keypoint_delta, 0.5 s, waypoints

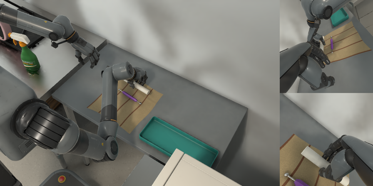R -25 1084 927, 0 100 0, 58 0 81, 20, tips 17 26 124, 25 63 125, 6 63 125, -14 62 121. L -258 992 977, 1 100 -1, -95 1 30, 33, tips 17 -22 124, 26 -72 125, 6 -72 125, -15 -72 121. Base. Camera 1131, 0 78 62, 100 0 0

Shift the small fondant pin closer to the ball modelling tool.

R472476470510500510492501487t501513497i499493498m500495498r500499500 L500500500504500498495500501t500500500i500500500r500500500 B500500500
